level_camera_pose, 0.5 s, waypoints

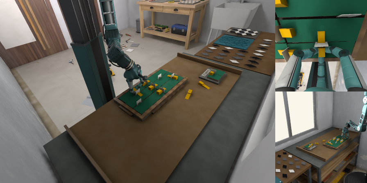R -53 510 635, 0 100 0, -97 0 -25, 17, tips 0 -16 152, 17 10 152, -14 8 152. Base. Camera 563, -4 64 77, 100 7 0
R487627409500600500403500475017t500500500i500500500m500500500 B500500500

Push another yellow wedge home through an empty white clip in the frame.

R488627407500600500403500475002t501512494i487487492m509496495
